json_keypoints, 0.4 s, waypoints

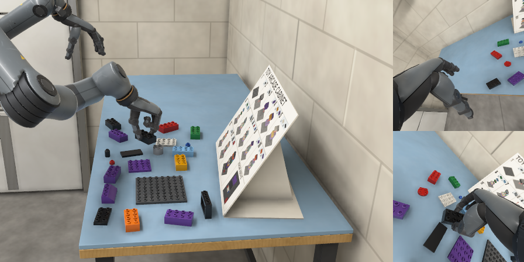R 558 -204 65, 1 2 -100, 98 -18 1, 13, tips 15 26 123, 25 65 124, 6 45 64, -14 43 56. L 528 121 248, 0 0 -100, -100 0 0, 96, tips 17 13 122, 29 -106 123, 6 -107 125, -18 -107 121. Base. Camera -115 -1295 617, 57 72 -39, 79 -61 2
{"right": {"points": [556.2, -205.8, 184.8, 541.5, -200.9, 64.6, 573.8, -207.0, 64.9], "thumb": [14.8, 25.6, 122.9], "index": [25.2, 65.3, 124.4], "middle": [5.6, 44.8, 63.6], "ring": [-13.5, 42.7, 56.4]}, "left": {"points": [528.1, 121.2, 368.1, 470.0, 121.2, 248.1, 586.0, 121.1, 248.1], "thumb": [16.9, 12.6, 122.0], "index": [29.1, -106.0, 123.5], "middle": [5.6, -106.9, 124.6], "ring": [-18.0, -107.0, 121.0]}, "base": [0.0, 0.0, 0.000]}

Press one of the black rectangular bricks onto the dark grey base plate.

{"right": {"points": [496.4, -342.0, 182.3, 490.5, -334.5, 62.3, 507.2, -345.8, 62.5], "thumb": [25.8, 64.6, 105.9], "index": [22.2, 28.5, 104.4], "middle": [5.6, 44.9, 63.6], "ring": [-13.4, 42.7, 56.3]}, "left": {"points": [528.0, 121.1, 368.0, 470.1, 121.2, 248.0, 586.1, 121.2, 248.0]}, "base": [-0.2, 0.0, 0.000]}
